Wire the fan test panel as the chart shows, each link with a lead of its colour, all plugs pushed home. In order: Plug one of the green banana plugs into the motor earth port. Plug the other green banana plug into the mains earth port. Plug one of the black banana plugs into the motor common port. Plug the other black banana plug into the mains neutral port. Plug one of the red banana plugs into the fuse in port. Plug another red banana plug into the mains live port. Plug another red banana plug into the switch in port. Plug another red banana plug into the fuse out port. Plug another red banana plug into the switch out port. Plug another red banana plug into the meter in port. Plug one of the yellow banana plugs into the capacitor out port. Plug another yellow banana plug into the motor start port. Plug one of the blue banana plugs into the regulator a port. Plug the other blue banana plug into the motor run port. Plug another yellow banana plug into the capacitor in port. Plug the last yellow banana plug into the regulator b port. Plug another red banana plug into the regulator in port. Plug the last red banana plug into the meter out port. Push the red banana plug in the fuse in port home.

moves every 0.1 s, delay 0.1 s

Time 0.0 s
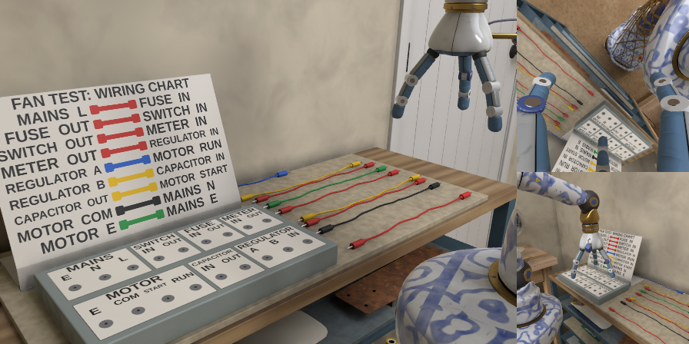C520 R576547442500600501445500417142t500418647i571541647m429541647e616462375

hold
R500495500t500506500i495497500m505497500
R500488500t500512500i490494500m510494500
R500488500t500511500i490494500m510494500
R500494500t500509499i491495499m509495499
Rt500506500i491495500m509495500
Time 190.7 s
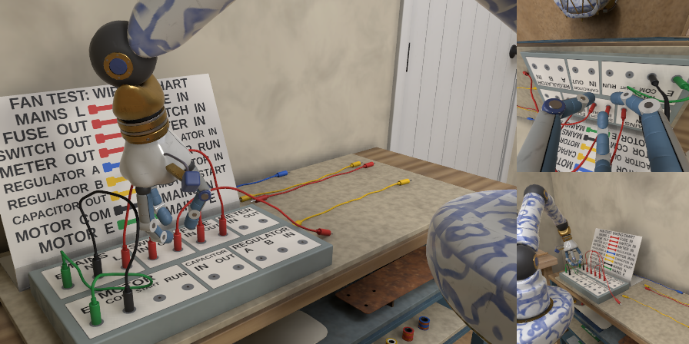C520 R470580409512596525402516487027t500478647i519511646m481511647e532479384

R514488513499497498500
R526488525499494496500
R535493533499492495500
R540497538499491494500
R541500539498491493500
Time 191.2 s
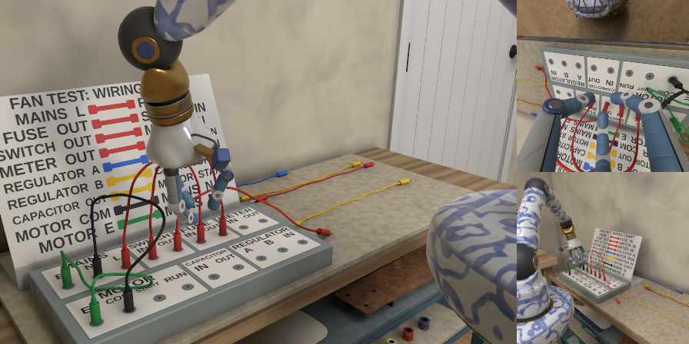C520 R482576420515595526405521477027t500478647i519511646m481511647e540470391

R540504540498491492500e510491516
R540508539498491492500
R539514537498491493500
R538518537498491493500
R537522537498491493500
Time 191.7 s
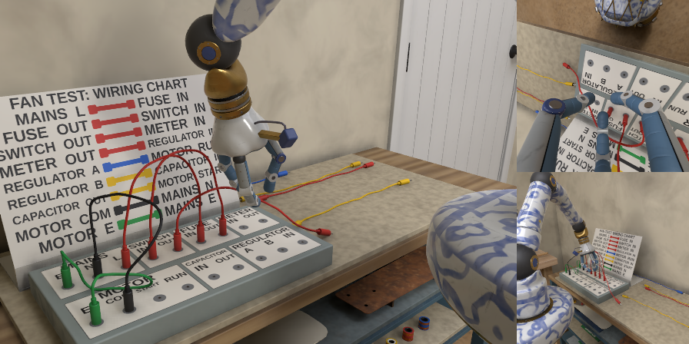C520 R503580440523594525413531461027t500478647i519511646m481511647e544467401

R537525535498491493500
R536527534498491494500
R534527532498492494500
R528525527498493494500
R521521520499494496500
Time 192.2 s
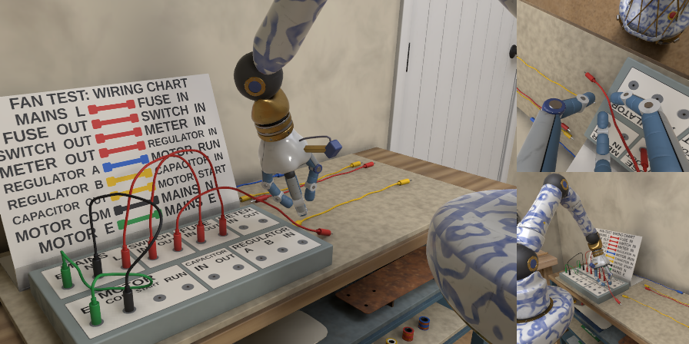C520 R522594458530592525425539447027t500478647i519511646m481511647e542473412

R513517512499496497500
R507514506
R502509502500499499500
hold
hold
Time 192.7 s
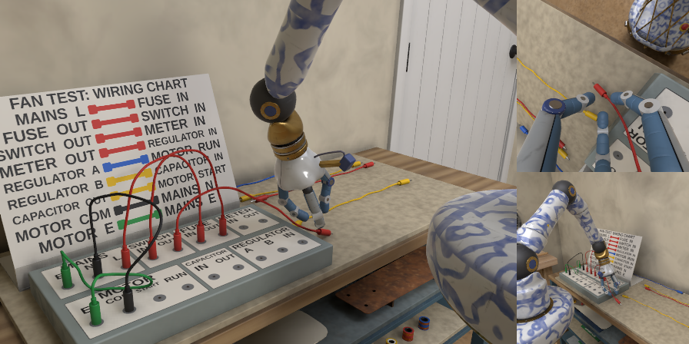C520 R527601463533591526429541443027t500478647i519511646m481511647e540477416

hold
hold
R505506505
R510513510501499500500
R510518510501499499500
R507518507501499499500
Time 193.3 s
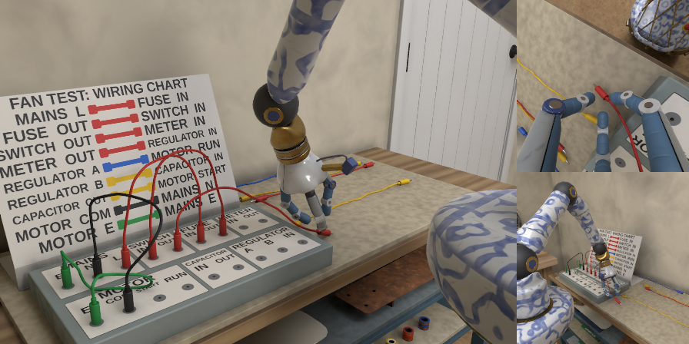C520 R529605465532591527430542442027t500478647i519511646m481511647e539480417

R504516504
R502513502
R501507500
hold
hold
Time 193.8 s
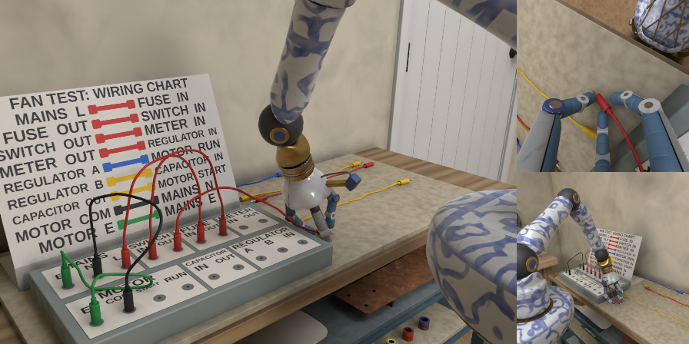C520 R530611467533590528431543442027t500478647i519510646m481510646e536484419

Rt500504499i498500500m502500500
Rt500506499i496498500m504498500
Rt500505500
Rt500504500i496498500m504498500
Rt500502500i496498500m504498500
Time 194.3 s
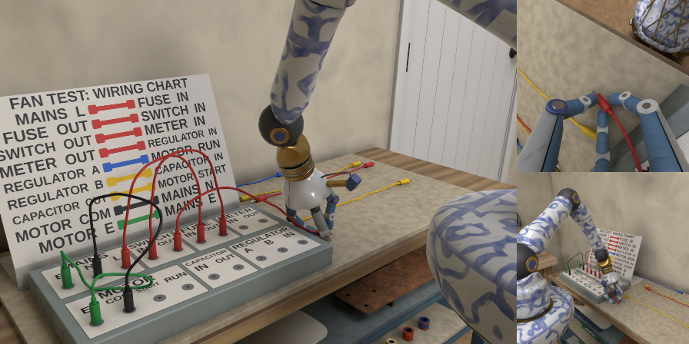C520 R530611467533590528431543442019t500483647i516509646m484509646e536484418

Rt500499500i496498500m504498500
Ri496498500m504498500
Ri501500500m502499500
Rt500507497i492496496m507496496
Rt500513494i485492491m514492491
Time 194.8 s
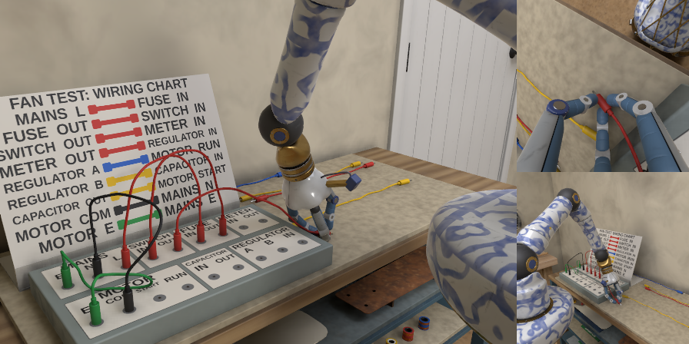C520 R530611467533590528431543442015t500483647i514507647m488506647e536484418

Rt500514493i482490489m517491489
R500497500t500510496i486493492m513494492
R500493500
R500490500t500508497
R501489500i486493492m513495493
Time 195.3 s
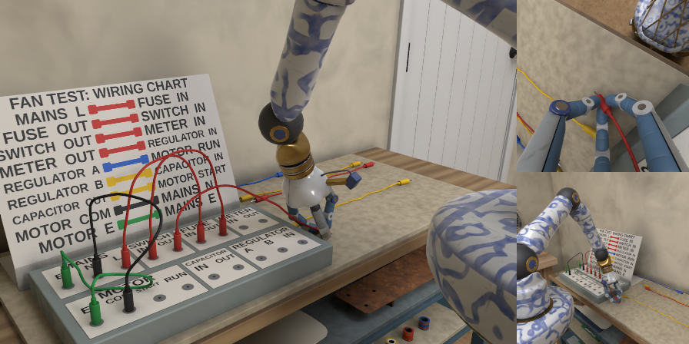C520 R530609467533590528431543442009t500488645i512506646m489505645e538482418

R501492500
hold
hold
hold
R499488500497500504500
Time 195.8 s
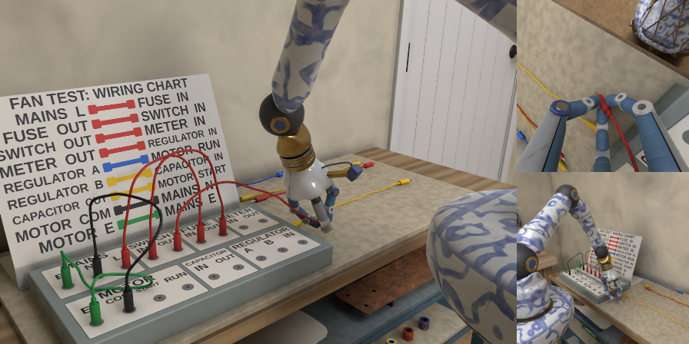C520 R531607467533590528431543442009t500488645i512506646m489505645e538481418

R496476499493500508500
R487470497488500514500t500508496i484493491m515495492
R475471495483500520500t500510495i482492490m517494491
R466474495481499523500t500511494i480491488m518493489
R462478495481499524500t500512493i479491487m519492488
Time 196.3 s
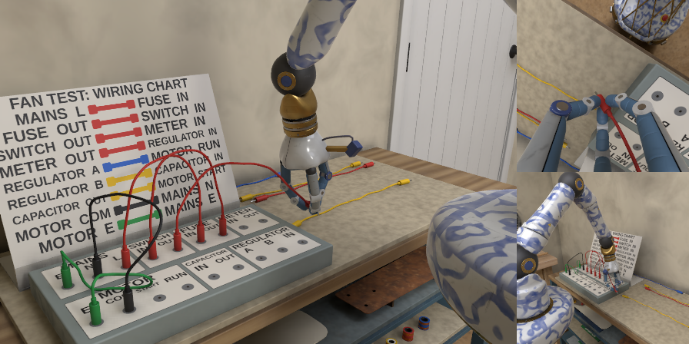C520 R521594464508599507424510436009t500488645i512506646m489505645e557469429

R460482493481499524500
R458485493480499524500t500511494m520493488
R458490493480500525500
R459496493481500524500t500510495
R471507495484500521500
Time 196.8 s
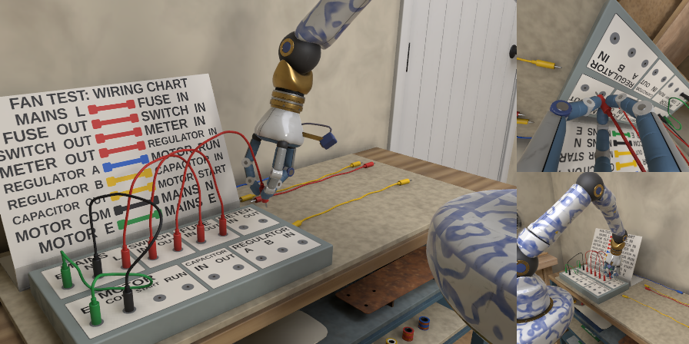C520 R499587460468591474431459440008t500489644i511507646m490506645e573476448

R484517498488500516500e518537532
R494519500493500509500
R498516500497500504500
R500509499t500508496i481493489m518495490
Rt500505497i484495491m515497492
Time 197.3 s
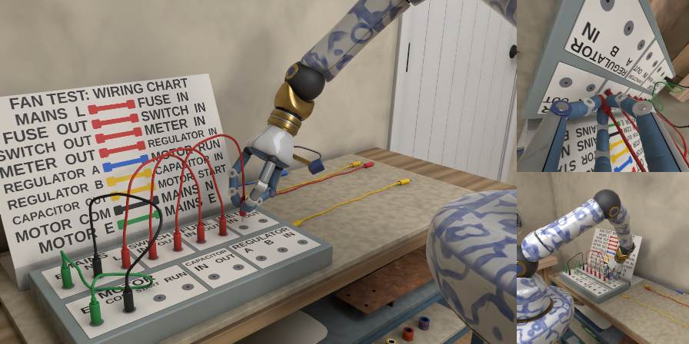C520 R494594459456582464438443445008t500489645i511507646m490506645e578488457

hold
hold
R499502502501500496500t500505498
R499504503501500492500
R498504501501500493500m516496492
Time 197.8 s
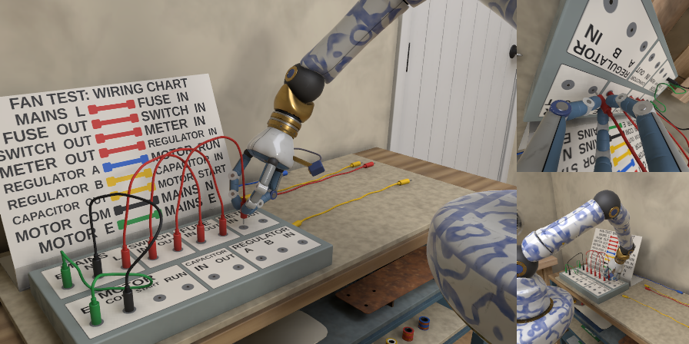C520 R495595459460585465436447445009t500489645i512507646m489506646e574488456

R500504501i483494491
R501504500
R500505500
R500506500
R500507500t500504498i483494490
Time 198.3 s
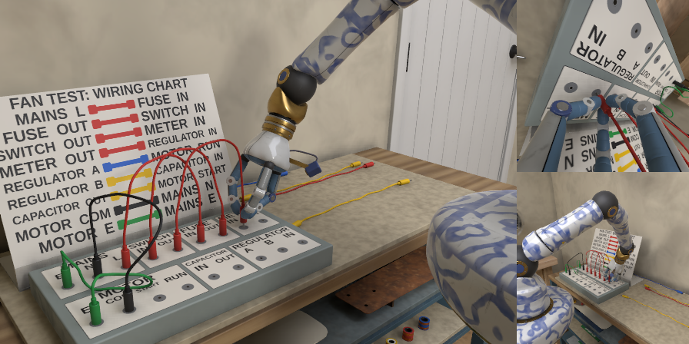C520 R494598460462586465434449445009t500489645i512507646m489507646e573489455

Rt500505498i482494490m517495491
Rt500507497i480493488m519495489
Rt500508496i478492487m521494488
Rt500509495i477491486m522493487
Rt500511493i474489482m525491483
R500504499t500516490i468485475m531487476
R500507500t500516490i467485474m532486475
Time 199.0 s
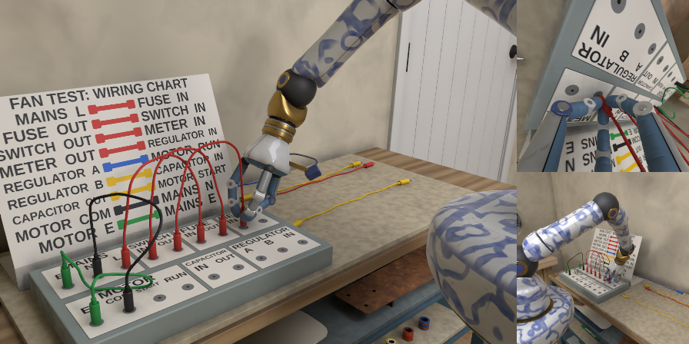C520 R494599460462586465434449445007t500491643i511508646m490507645e572490456

R500508500i467484473
R500510500m531486476
R500510499i468485474
R500511499t500514492i468485475m530486477
Rt500517489i471481476m528482477
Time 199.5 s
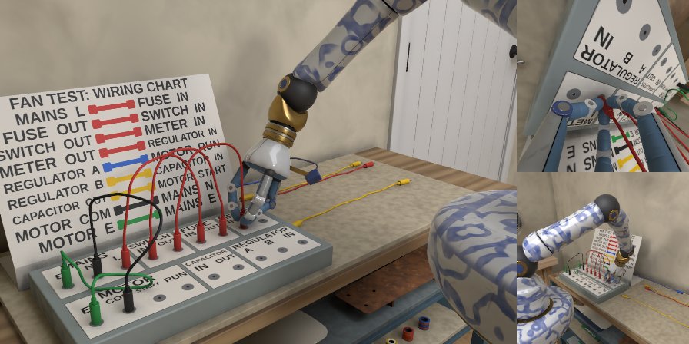C520 R495601460462586466434448445007t500493642i511509645m490509645e572492457

hold
hold
R499505499t500508495i484489490m515490490
R499501499t500500501i499500500m501500500
R498501498t500499500i500501500m500501500
R497501497t500499500i501501500m499501500
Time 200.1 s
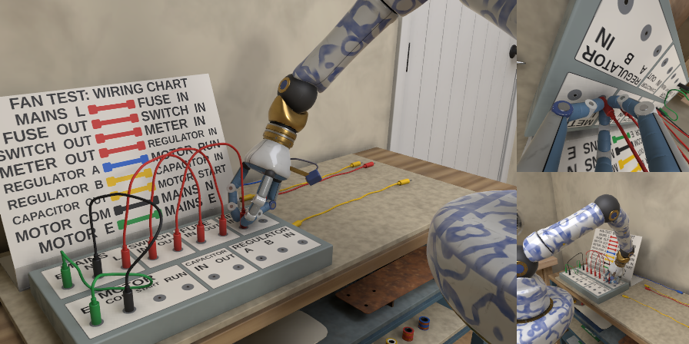C520 R495601460462586466434449445010t500493642i513510646m489510646e572492457

R496500496t500498499
R496500496t500497500i501501499m499501499
Rt500496500i503502499m497502499
R498499498m497502500
R501488500
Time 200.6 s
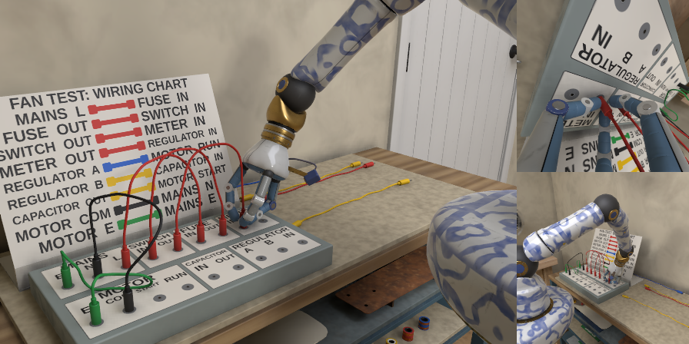C520 R494601459462586466434449445017t500487642i515512645m486511645e571491456

R505474504t500499501
R514461512t500501500
R521456519t500498502i501499501m498500501
R523456528t500495503i502499501m497499501
R519461534t500494503m497499501
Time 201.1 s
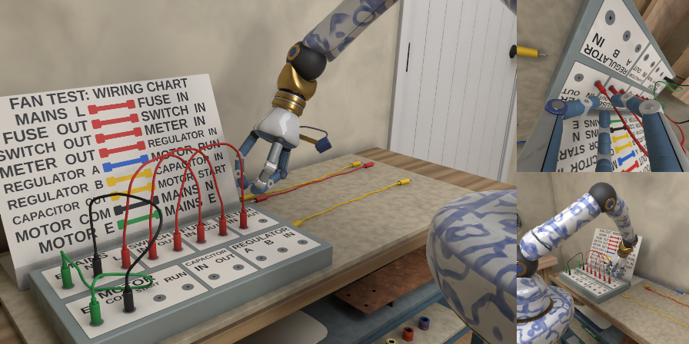C520 R501582467462586466434449445021t500485644i517512646m484511646e580480453

R506472543t500495502i501499500
R494483550t500497501
R485493550t500498501m499500500
R484499544
R489501526
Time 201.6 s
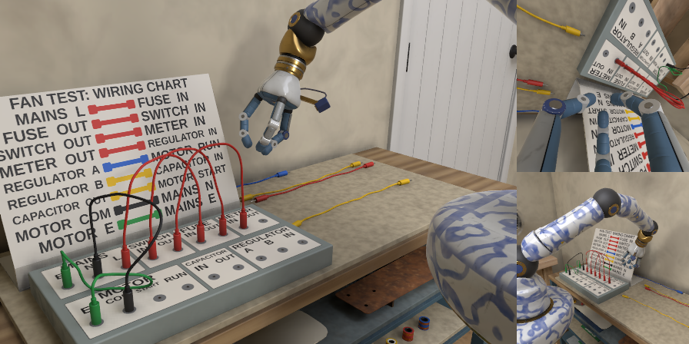C520 R500574488462586465434449445026t500479646i518511646m482511646e578487456

hold
hold
hold
R508492499497503499500
R518487497493507498500
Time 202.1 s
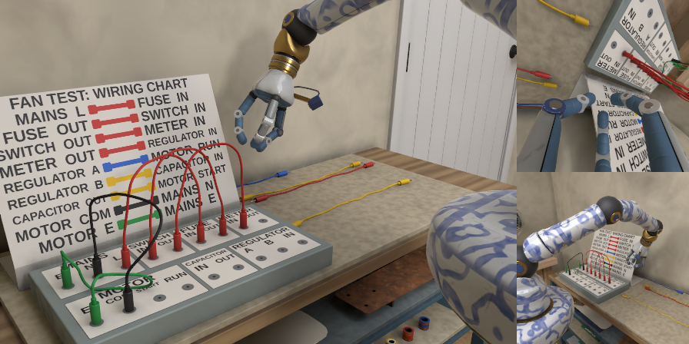C520 R499573492462586465433448447026t500479647i518511646m482511646e576492458

R532495495487513496500
R541511493482518494500
R540529494480520492500
R533541495479520491500
R525549496478519490500
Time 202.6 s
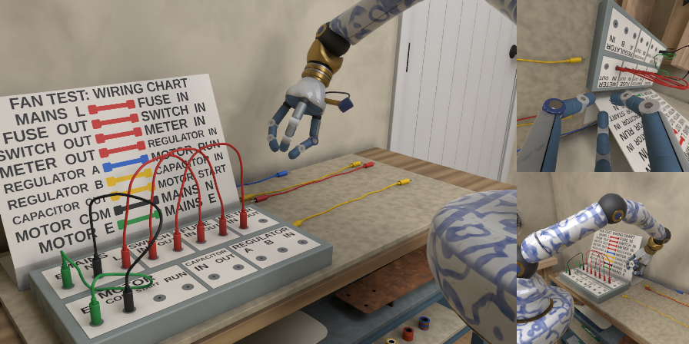C520 R515578489459579454418446481026t500479647i518511646m482511646e585491461

R522550497479518490500
R519545496482515491500
R514537497486512492500
R509528499490508494500
R504519500494505496500
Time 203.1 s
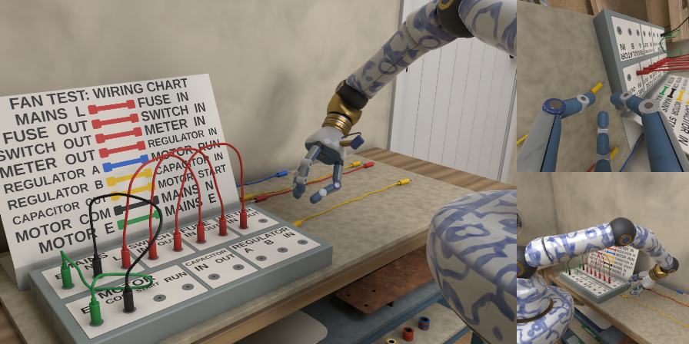C520 R525602487456568441411461522026t500479647i518511646m482511646e587512468

R502510500
hold
R500500499500500500500
hold
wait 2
R494502493
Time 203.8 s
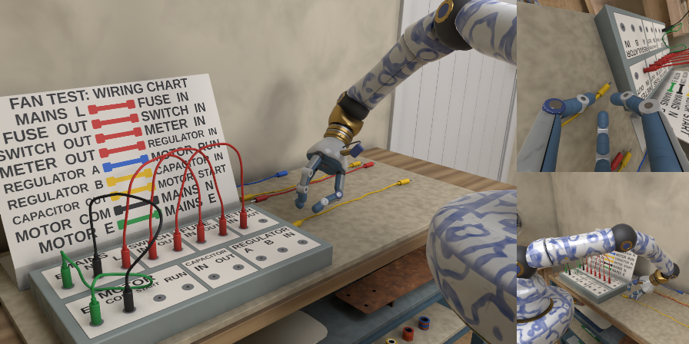C520 R526605487456567440410463525026t500479647i518511646m482511646e587515468

R489505486499501501500
R488509484498501502500
R490511486
R493511490
R495510493t500503500i499499500m502499500
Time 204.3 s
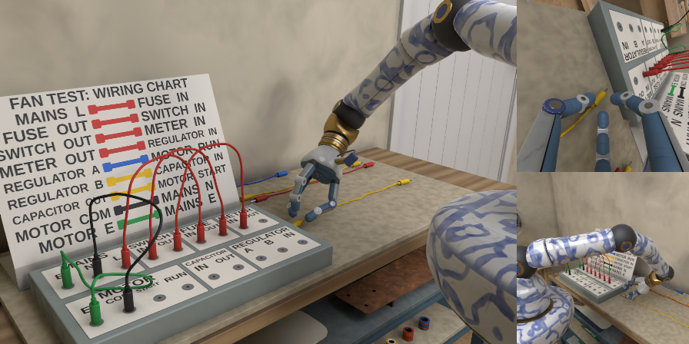C520 R521608482454565439411462526026t500479647i518511646m482511646e586515468

R498508497t500505500i497498500m504498500
R499506499t500505500
R500504500t500504500i497498500m504497500
Ri497498500m503497500
R499503500i497498501
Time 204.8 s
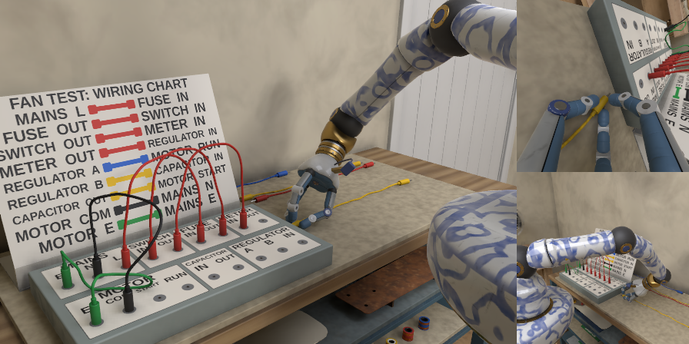C520 R520611480454565439411462526015t500486646i515509646m487509646e585517468

Ri499499499m501498499
Rt500502499i496498497m504496497
hold
R500501501500501500500t500503499i497498499m505496498
R502492502499503501500m504496498
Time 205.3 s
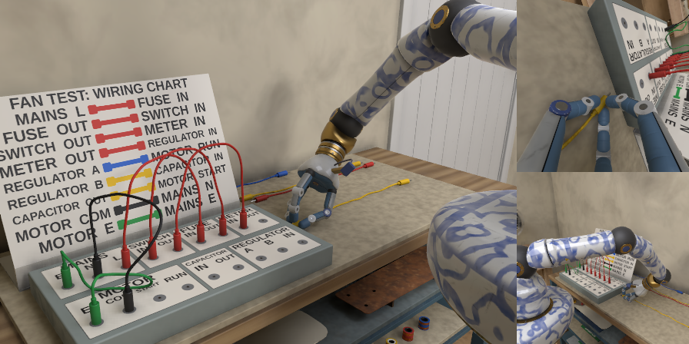C520 R520611480454565439411462526010t500487645i510506644m488509646e585518468

R503480501499506502500
R502470494498510503500i501500500m502496498
R500467486497514503500t500502499m502496499
R495477481496514503500e520469495
R490490481496512503500e512484497
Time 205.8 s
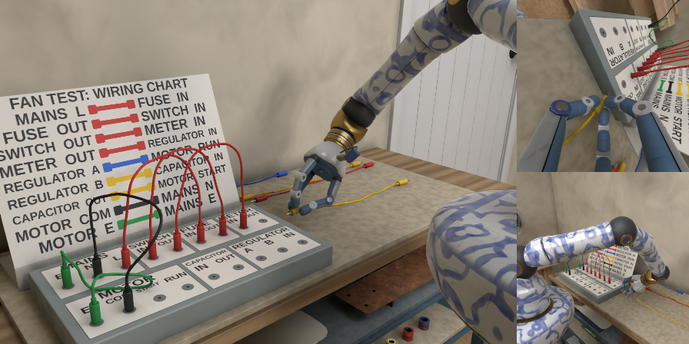C520 R520601477444562445417460539010t500487646i510506644m488508646e593506467

R488500485497507503500
R490504491
R494503495
hold
R500500500
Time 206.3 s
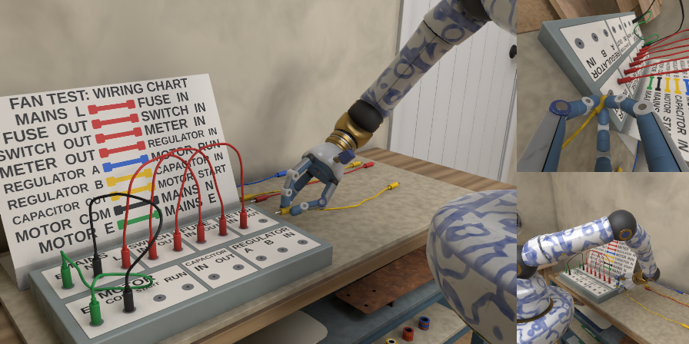C520 R515600471436557449424459550011t500486646i510506644m488508646e596503467

hold
hold
R498503499
R497506498
R497507498i501501501m501497499
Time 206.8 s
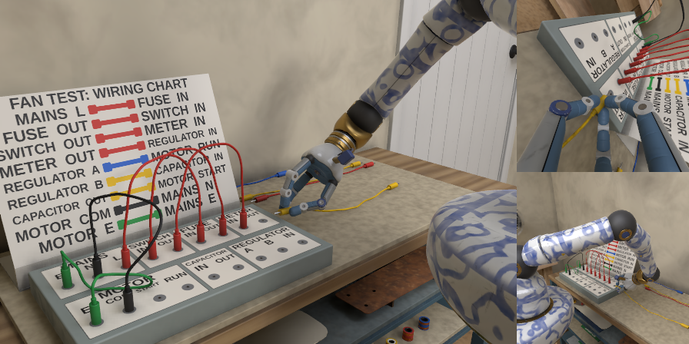C520 R515601471436557449424459550011t500486646i510506644m488508646e595504467

R499506499t500502500i502501501
R500505500t500501500m500497499
R499505500
R500505500i501501501m499497500
R501506500m499497500
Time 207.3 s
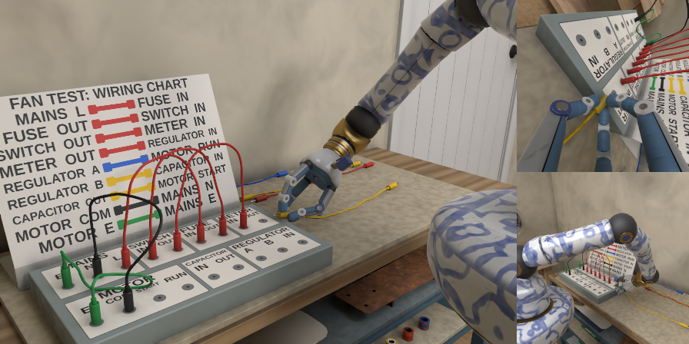C520 R514603470436557449424459550013t500486646i513507645m488509646e595506468

R502504501m500499500
R502503501m502500499
hold
hold
R500502500
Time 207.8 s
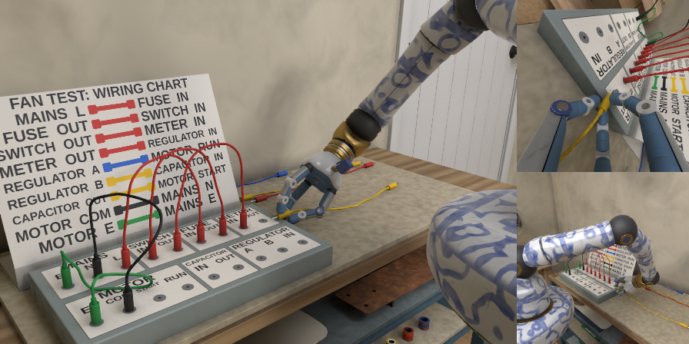C520 R515604471436557449424459550015t500487646i517510647m488507646e595507468

hold
Rt500501499i494496497m502499499
R500500499t500504498i491494495m506497497
R501498500
R501491501i491494496
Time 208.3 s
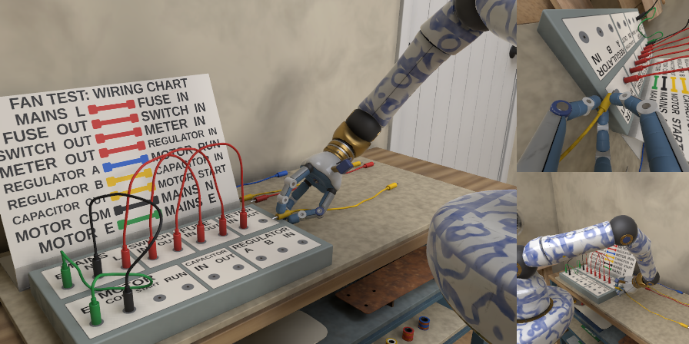C520 R515604471436557449424459550013t500488645i516510647m489506645e595506468

R502484501t500504498i491495496m506497497
R502479501t500505498i492496497m507496497
R501480501t500506497m508495496
R500487500t500507497i492496497
Rt500507496i490495495m509495494
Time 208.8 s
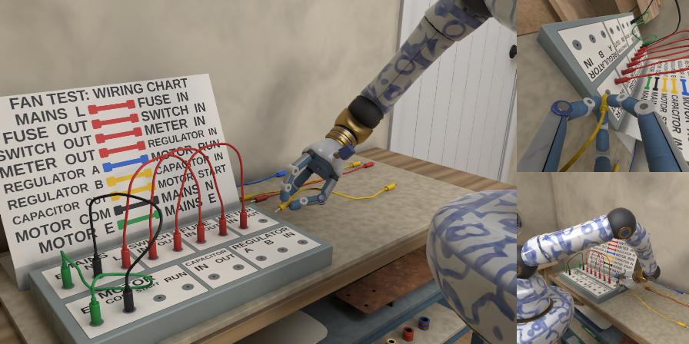C520 R516596471436558449424459550008t500489645i513508646m490505645e596500466

Rt500508496i489494495m510494494
Ri489494494
hold
R500493499501500498500
R499481498504500495500
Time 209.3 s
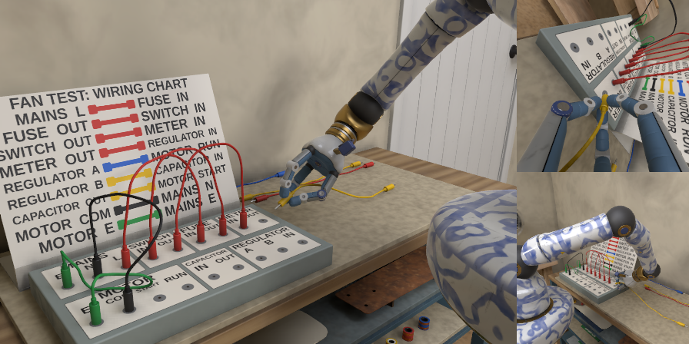C520 R516595471436558449423459550008t500490645i512508646m490504645e596498465

R493477487509500490500
R485482470515500484500t500509495i489493494m511494493
R480490457518499480500t500511494i487492492m513493491
R478496453519499478500t500512493i485491491m515492490
R478498453519499478500t500513493i484490490m515491490
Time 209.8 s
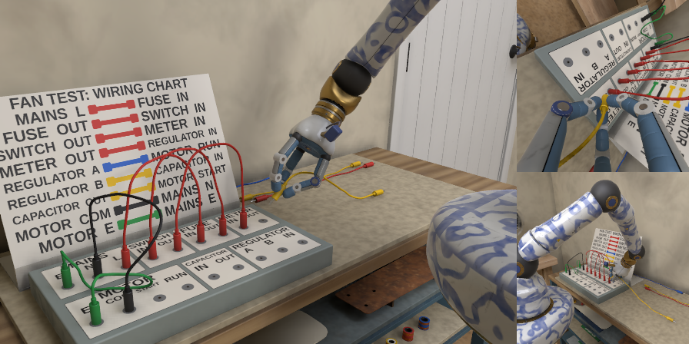C520 R510588458453581464414469541007t500490645i512507646m491504644e580473448

R478497453519499479500
R477495452519499479500
R476493453519499478500
R477494454519499478500
R478497456519500479500
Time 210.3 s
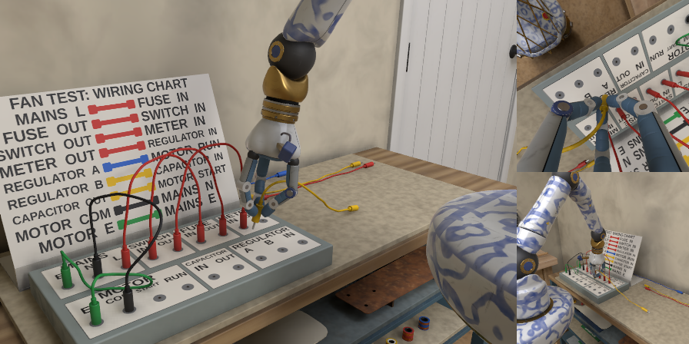C520 R499587435488599494406491533007t500490645i512507646m491504644e551463410

R483506466516500482500
R490515480512500486500
R496519493508499491500t499510495i488492493m512493493
R499517499t499508496i491493495m509495495
R501511500501500499500t499508496
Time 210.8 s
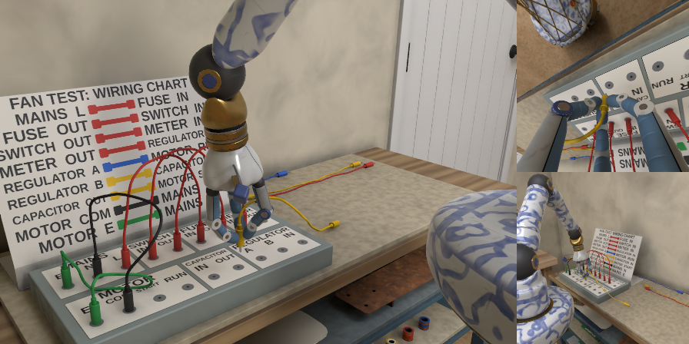C520 R493591423511598515406506532007t500490645i512507646m491504644e539471392

Rt499508495
Rt499508495
R500500500
hold
R500501499498500501500
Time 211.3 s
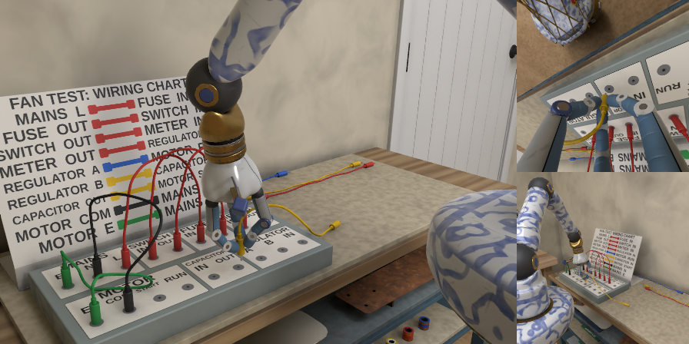C520 R494594423512598516406506532008t500490644i513507646m491504644e537473392

R499502498495500503500
R499502499495500503500
R500503500497500502500
R500504500
R500505500
